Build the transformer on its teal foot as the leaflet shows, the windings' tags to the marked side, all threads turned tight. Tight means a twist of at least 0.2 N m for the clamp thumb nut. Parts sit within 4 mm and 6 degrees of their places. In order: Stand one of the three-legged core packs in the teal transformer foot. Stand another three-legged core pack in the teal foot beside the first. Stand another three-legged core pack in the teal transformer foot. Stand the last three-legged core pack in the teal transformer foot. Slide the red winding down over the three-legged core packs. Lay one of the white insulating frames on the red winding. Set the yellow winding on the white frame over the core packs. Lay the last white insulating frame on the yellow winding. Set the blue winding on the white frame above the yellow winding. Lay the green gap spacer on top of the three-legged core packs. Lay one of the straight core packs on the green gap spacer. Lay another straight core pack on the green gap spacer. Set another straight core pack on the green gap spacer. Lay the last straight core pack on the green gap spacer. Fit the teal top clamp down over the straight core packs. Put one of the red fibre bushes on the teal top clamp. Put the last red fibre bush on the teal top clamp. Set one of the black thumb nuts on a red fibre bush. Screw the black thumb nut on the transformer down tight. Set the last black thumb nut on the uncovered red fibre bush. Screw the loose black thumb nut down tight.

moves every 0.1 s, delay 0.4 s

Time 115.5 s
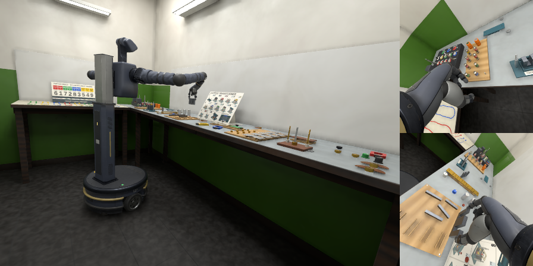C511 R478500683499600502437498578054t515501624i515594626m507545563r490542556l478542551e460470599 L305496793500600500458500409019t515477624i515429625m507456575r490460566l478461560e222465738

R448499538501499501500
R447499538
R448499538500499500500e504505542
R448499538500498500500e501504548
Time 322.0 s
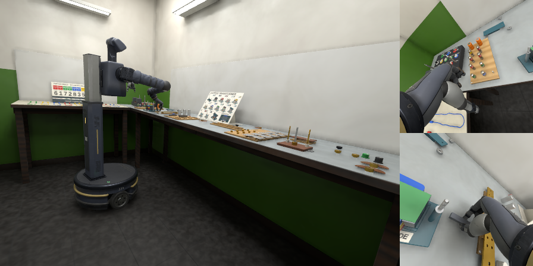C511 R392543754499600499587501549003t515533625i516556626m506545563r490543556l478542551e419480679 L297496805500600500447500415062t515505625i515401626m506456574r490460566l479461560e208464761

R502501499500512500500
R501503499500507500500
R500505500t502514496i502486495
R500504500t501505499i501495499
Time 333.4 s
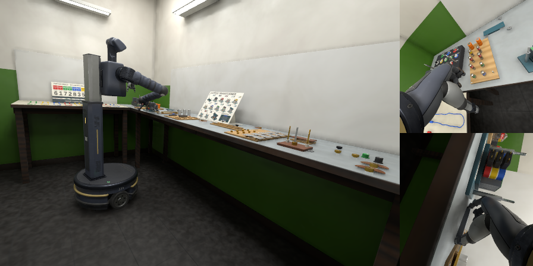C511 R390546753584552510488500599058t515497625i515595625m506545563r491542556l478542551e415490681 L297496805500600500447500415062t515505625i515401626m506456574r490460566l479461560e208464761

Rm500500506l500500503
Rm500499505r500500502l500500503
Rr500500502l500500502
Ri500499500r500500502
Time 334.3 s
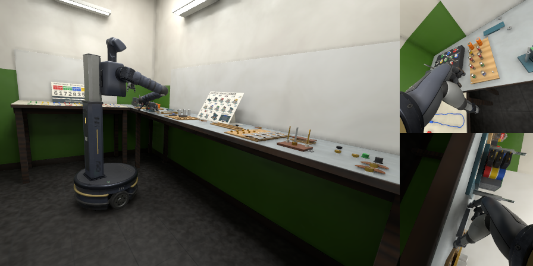C511 R390546753584553510488500599066t515491624i515601625m506543574r490541564l478540558e415490681 L297496805500600500447500415062t515505625i515401626m506456574r490460566l479461560e208464761

R500482500t500502501e504488501
R500481500500500501500e504487501
R501485500499500504500
R502492500499500509500t500498499i500503499
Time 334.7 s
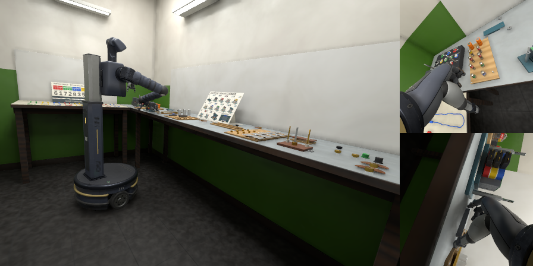C511 R390543753584552511488500599066t515491624i515601625m506543574r490541566l479539559e415489681 L297496805500600500447500415062t515505625i515401626m506456574r490460566l479461560e208464761

R503496500498500516500t500496499i500504499
R504497500497500523500
R505496500496499529500
R506496500496499532500e519493469
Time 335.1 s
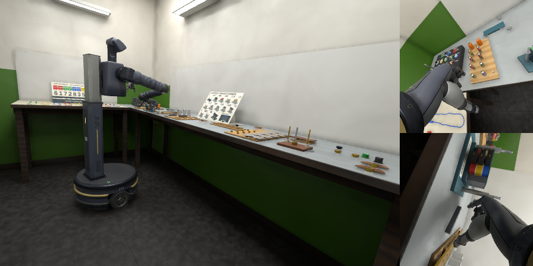C511 R390537753581558510487500599065t515492624i515602625m506543574r490540566l478539560e418485679 L297496805500600500447500415062t515505625i515401626m506456574r490460566l479461560e208464761

R506497500496500533500
R506498501496500532500
R506499501496500530500
R506498501497500526500
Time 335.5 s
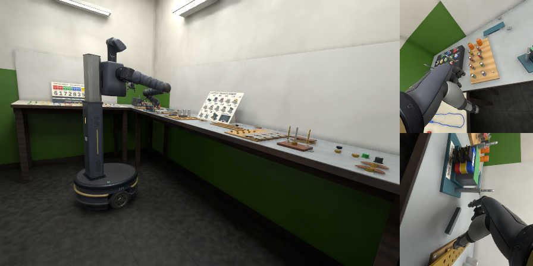C511 R391537753552585507487500599071t515488623i515605624m506543574r490540566l478539560e425483668 L297496805500600500447500415062t515505625i515401626m506456574r490460566l479461560e208464761

R504499500498499519500
R502500500499499512500
hold
hold
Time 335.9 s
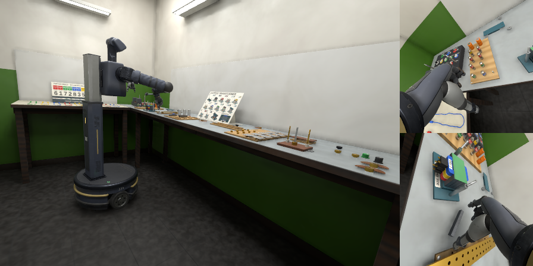C511 R392537753515599502487500599071t515488623i515605624m506543574r490540566l478539560e430483658 L297496805500600500447500415062t515505625i515401626m506456574r490460566l479461560e208464761

hold
hold
hold
hold
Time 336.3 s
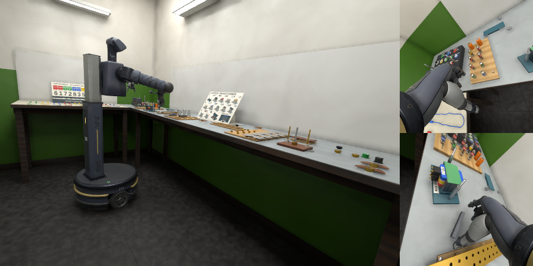C511 R392536753500600501486499599071t515488623i515605624m506543574r490540566l478539560e430483656 L297496805500600500447500415062t515505625i515401626m506456574r490460566l479461560e208464761

hold
R500507499500501501500
R501515499
R501519499
R500517500500501500500
R500510500
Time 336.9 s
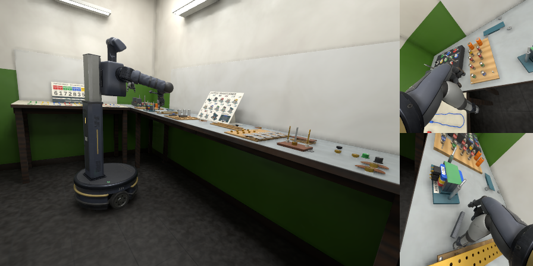C511 R392537753500600501487499599071t515488623i515605624m506543574r490540566l478539560e430484656 L297496805500600500447500415062t515505625i515401626m506456574r490460566l479461560e208464761

hold
hold
Rt500508501i500496501
hold
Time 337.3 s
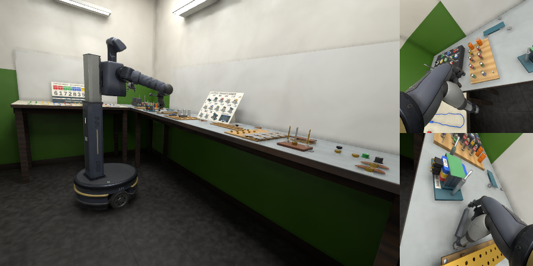C511 R392544753499600501488499599071t515488623i515605624m506543574r490540566l478539560e429487655 L297496805500600500447500415062t515505625i515401626m506456574r490460566l479461560e208464761

Rt500507501i500495501
R500500500t500505500i500493500
Rt500505500
Ri500495500
hold
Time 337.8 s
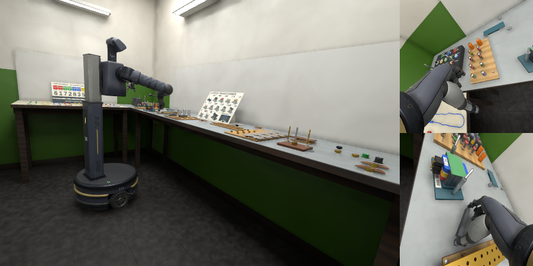C511 R392544753500600501488499599056t515498624i515596625m506543574r490540566l478539560e429487655 L297496805500600500447500415062t515505625i515401626m506456574r490460566l479461560e208464761

Rt500507501i500491502m500500499r500500499l500501498
Rt500513501i500486502m500500497r500500497l501500497
Rt500516501i500484501l501501497
Rm500500497r500500497l501501497
Rt501516501i501485501m500500497r500500497
Rm500500497l500500498
Rm500500497r500500497l500500498
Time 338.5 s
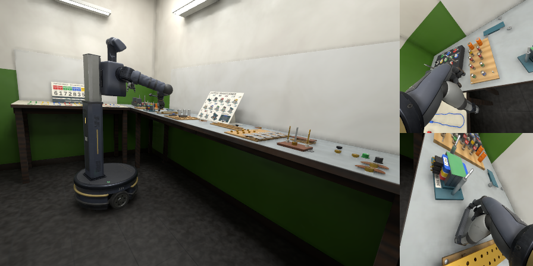C511 R392544753500600501488499599054t515500624i515593626m506543571r490540563l479540557e429487655 L297496805500600500447500415062t515505625i515401626m506456574r490460566l479461560e208464761

hold
R500499500m500500497r500501497l500501498
R500495500
R500489500e502491502
R500480500m500501498r500501498l500501498
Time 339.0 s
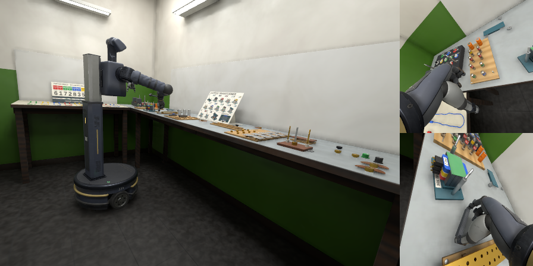C511 R392544753500600501488499599053t515500625i515594626m506543567r490540560l479540554e429487655 L297496805500600500447500415062t515505625i515401626m506456574r490460566l479461560e208464761

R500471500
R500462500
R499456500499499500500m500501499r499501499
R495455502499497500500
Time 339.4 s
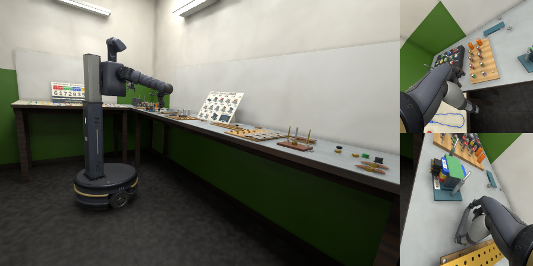C511 R392538753500600501488499599054t515500625i515594626m506544564r490542557l478542552e430484656 L297496805500600500447500415062t515505625i515401626m506456574r490460566l479461560e208464761

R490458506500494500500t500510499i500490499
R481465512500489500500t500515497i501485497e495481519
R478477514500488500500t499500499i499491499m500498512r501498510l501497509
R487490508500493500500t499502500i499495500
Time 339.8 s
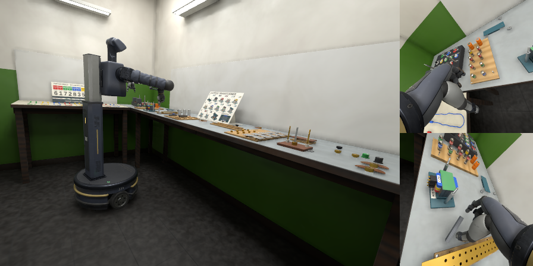C511 R391520754500600501485499599032t516515625i516579627m506545563r490543556l478542551e431476657 L297496805500600500447500415062t515505625i515401626m506456574r490460566l479461560e208464761

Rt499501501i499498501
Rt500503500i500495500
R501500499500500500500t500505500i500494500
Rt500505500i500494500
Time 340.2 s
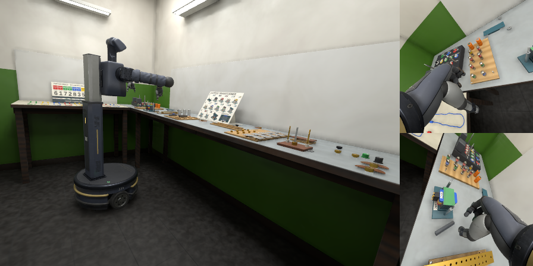C511 R384512758500600501472499596020t515520624i515569625m507543573r490540565l479539559e429471663 L297497805500600500447500415062t515505625i515401626m506456574r490460566l479461560e208464761

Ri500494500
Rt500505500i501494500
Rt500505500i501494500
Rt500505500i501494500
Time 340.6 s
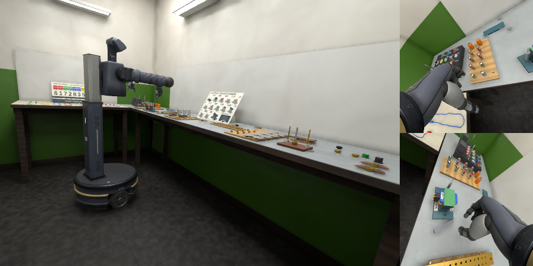C511 R385512758500600501472499596011t515526624i515562626m506543575r490541566l479539560e429471663 L297496805500600500447500415062t515505625i515401626m506456574r490460566l479461560e208464761

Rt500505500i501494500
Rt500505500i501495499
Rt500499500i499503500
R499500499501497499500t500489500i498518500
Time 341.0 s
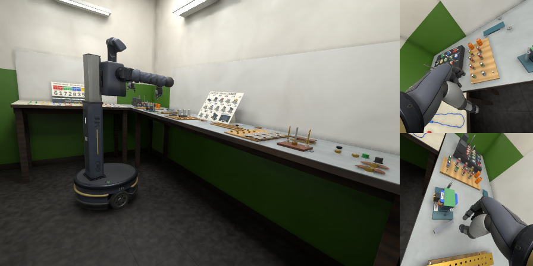C511 R385512758500600501472499596003t515531624i516556626m506543575r490541566l479539560e429471663 L297496805500600500447500415062t515505625i515401626m506456574r490460566l479461560e208464761

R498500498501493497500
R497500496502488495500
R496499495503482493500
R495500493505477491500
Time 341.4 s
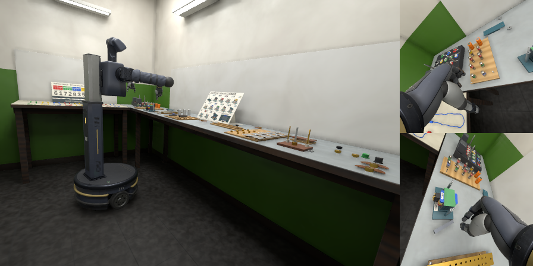C511 R385512758500600501471499596004t515532625i516557626m506543575r490541566l479539560e429471663 L297496805500600500447500415062t515505625i515401626m506456574r490460566l479461560e208464761

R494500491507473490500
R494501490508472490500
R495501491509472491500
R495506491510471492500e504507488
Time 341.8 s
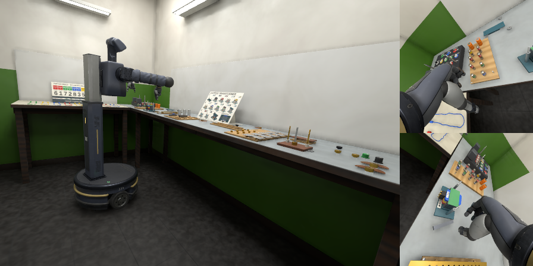C511 R383512755511599509444499583018t515523624i515570626m506543575r490541566l479539560e429471662 L297496805500600500447500415062t515505625i515401626m506456574r490460566l479461560e208464761

R496513491511472493500
R497526492509477495500
R497537494507482497500
R499544497504490498500
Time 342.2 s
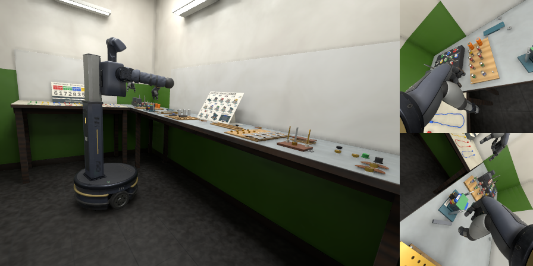C511 R381513753516595526417499556018t515523625i515570626m506543575r490541566l479539560e431474659 L297496805500600500447500415062t515505625i515401626m506456574r490460566l479461560e208464761

R500543499502496500500
R500532500
R500520499
R500509499
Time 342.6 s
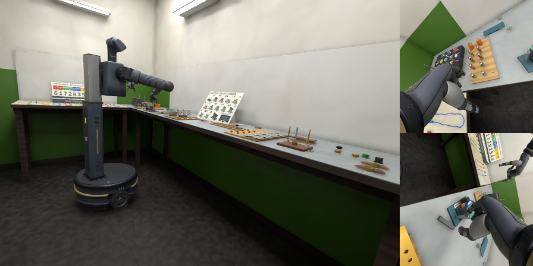C511 R380527751513591540405499533018t515523625i515570626m506543575r490541566l479539560e430484655 L297496805500600500447500415062t515505625i515401626m506456574r490460566l479461560e208464761

R500503500
hold
hold
hold
